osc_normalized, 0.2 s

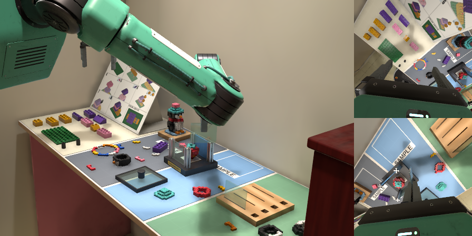R 614 -263 168, 0 0 -100, -80 -60 1, 2. L 659 241 291, 0 0 -100, 29 -96 0, 110. Base. Camera -616 -992 709, 78 53 -34, 57 -82 2

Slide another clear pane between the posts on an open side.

[0.088, 0.190, 0.044, 0.007, -0.001, 0.226, 1.00, -0.001, 0.003, 0.000, 0.000, 0.000, 0.000, -1.00, 0.000, 0.000, 0.000]
